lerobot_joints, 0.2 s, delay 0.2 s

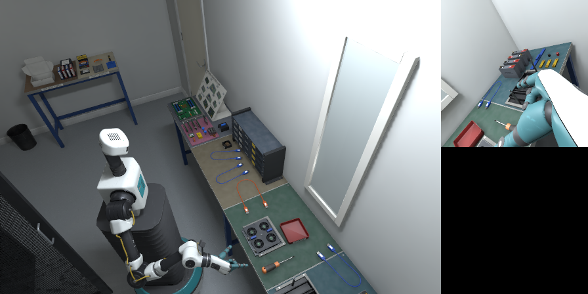R joints 9 36 117 17 -51 97, 566 -344 268, 74 55 -40, 61 -79 3, 72, tips 15 -12 123, 15 106 124, 6 44 75, -10 40 66, -21 39 60. Torso joints 404. Base. Camera 571 -925 1564, -5 71 -70, 100 0 -6
{"j1.pos": 9.2, "j2.pos": 36.2, "j3.pos": 116.9, "j4.pos": 17.0, "j5.pos": -50.7, "j6.pos": 96.5, "grip.pos": 75, "thumb_x.pos": 15.1, "thumb_y.pos": -12.3, "thumb_z.pos": 123.0, "index_x.pos": 15.4, "index_y.pos": 105.5, "index_z.pos": 123.8, "middle_x.pos": 6.0, "middle_y.pos": 43.9, "middle_z.pos": 74.6, "ring_x.pos": -9.7, "ring_y.pos": 39.7, "ring_z.pos": 66.3, "little_x.pos": -21.5, "little_y.pos": 38.9, "little_z.pos": 59.9, "t1.pos": 403.6, "forward.pos": 0.0, "left.pos": 0.0, "turn_left.pos": 0.0}

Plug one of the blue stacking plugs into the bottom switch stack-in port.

{"j1.pos": 9.1, "j2.pos": 38.3, "j3.pos": 117.2, "j4.pos": 20.5, "j5.pos": -52.0, "j6.pos": 88.9, "grip.pos": 61, "thumb_x.pos": 15.1, "thumb_y.pos": -1.3, "thumb_z.pos": 125.0, "index_x.pos": 15.4, "index_y.pos": 95.5, "index_z.pos": 125.8, "middle_x.pos": 6.0, "middle_y.pos": 44.0, "middle_z.pos": 74.7, "ring_x.pos": -9.8, "ring_y.pos": 39.8, "ring_z.pos": 66.1, "little_x.pos": -21.3, "little_y.pos": 38.9, "little_z.pos": 59.9, "t1.pos": 403.4, "forward.pos": 0.0, "left.pos": 0.0, "turn_left.pos": 0.0}
